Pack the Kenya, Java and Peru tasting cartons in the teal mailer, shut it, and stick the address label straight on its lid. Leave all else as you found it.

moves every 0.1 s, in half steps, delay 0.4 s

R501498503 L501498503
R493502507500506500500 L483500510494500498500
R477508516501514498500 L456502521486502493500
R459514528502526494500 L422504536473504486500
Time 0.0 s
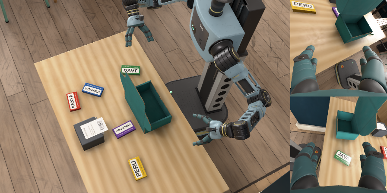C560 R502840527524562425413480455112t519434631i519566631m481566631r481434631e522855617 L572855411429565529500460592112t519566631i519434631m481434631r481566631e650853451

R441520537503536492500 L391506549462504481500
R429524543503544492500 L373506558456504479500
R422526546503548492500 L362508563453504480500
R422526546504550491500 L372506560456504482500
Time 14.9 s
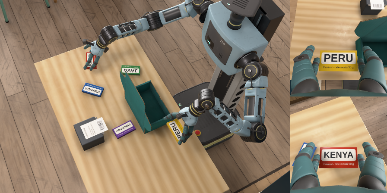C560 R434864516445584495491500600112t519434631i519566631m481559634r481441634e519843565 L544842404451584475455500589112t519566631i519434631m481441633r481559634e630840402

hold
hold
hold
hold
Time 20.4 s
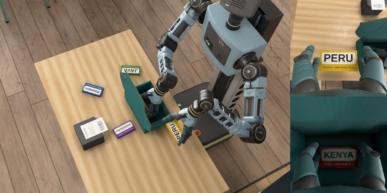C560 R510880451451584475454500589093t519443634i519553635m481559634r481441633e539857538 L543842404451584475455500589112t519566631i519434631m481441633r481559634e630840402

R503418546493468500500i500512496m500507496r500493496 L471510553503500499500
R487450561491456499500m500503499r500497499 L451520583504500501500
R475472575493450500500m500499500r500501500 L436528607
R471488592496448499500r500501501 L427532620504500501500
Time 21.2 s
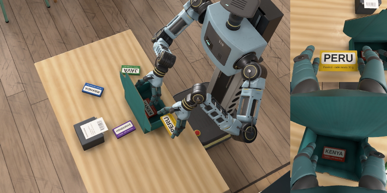C560 R510858459458583462437504578111t519436631i519563631m481565630r481435630e533855544 L537845413451584476454499589112t519566631i519434631m481441633r481559634e622843404

R459518649506448502500 L432544621
R456518649506446502500 L441540607494500501500e428508560
R453518650506446502500 L453532586494500501500
R451518646503446502500 L472522556
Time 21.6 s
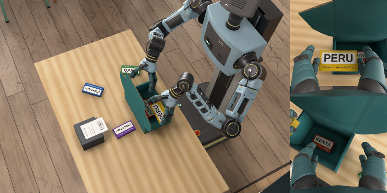C560 R505859478472582451416504555111t519436631i519564631m481564631r481436631e530859563 L524852434452585478454497589112t519566631i519434631m481441633r481559634e606847412

R451518639503450502500
R456516620501456503500 L498504511
R463512596501464503500
R476508563501476503500
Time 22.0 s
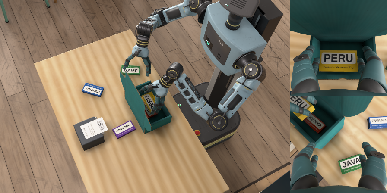C560 R498862501486584447404502529111t519436631i519564631m481564631r481436631e531858586 L515858451452584475454500589112t519566631i519434631m481441633r481559634e594849422

hold
hold
hold
hold
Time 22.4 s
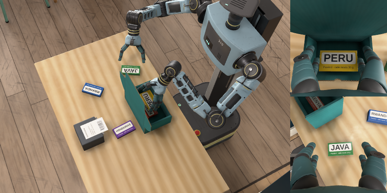C560 R492864519497584445400500506111t519436631i519564631m481564631r481436631e535854601 L513859453452584475454500589112t519566631i519434631m481441633r481559634e592849424

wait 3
R503500499
L504500498
hold
R503500499
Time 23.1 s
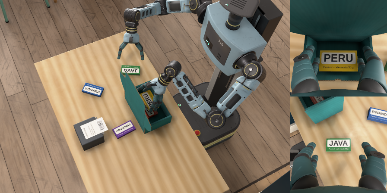C560 R491865522498584446400500503111t519436631i519564631m481564631r481436631e536853604 L513859453452584475454500589112t519566631i519434631m481441633r481559634e592849424

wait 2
L492522494
L484546489
L482572488
L488584489
L495578494e524522500
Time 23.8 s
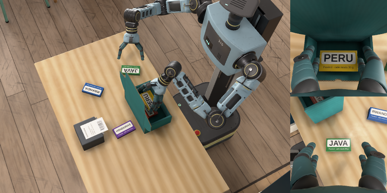C560 R491865522498584446400500503111t519436631i519564631m481564631r481436631e536853604 L513860453452584475454500589112t519566631i519434631m481441633r481559634e593850424

L499562497
L501538498
L503520499
hold
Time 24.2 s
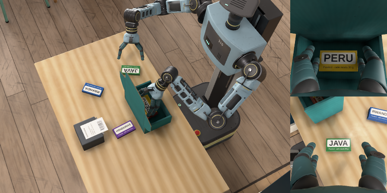C560 R491865522498584446400500503111t519436631i519564631m481564631r481436631e536853604 L511870451452584475454500589112t519566631i519434631m481441633r481559634e595852424

hold
hold
R502522482t500498500i500502500m500503500r500498500
R503546468
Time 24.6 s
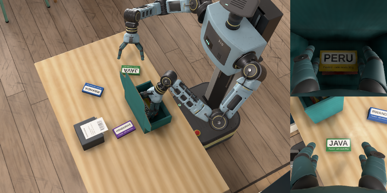C560 R491865522498584446400500503111t519436631i519564631m481564631r481436631e536853604 L510876451452584475454500589112t519566631i519434631m481441633r481559634e597855424

R502566455t500498500i500502500
R502572451
R501570452
R502562458
R503542471
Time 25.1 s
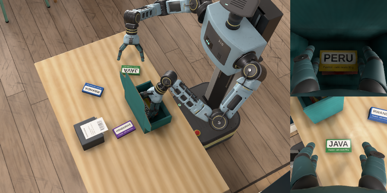C560 R491867520499584446400500503112t519435631i519565631m481566631r481434631e536854603 L510877451452584475454500589112t519566631i519434631m481441633r481559634e598855424

hold
R502508494
hold
hold
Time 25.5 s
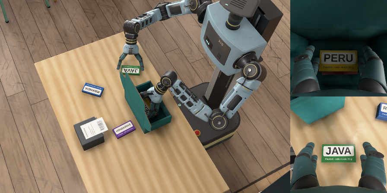C560 R490878513499584446400500503112t519434631i519566631m481567631r481434631e537858598 L510877451452584475454500589112t519566631i519434631m481441633r481559634e598855424

hold
Rm500501499r500498499
Rm500497501r500502500
Rm500494502r500506502
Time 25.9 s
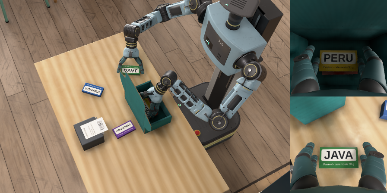C560 R490881511498584446400500503112t519434631i519566631m481567631r481434631e537859597 L510877451452584475454500589112t519566631i519434631m481441633r481559634e598855424

hold
Rm500494502r500506502
Rm500494502r500506502
Rm500494502r500506502
Rm500494502r500506502
hold
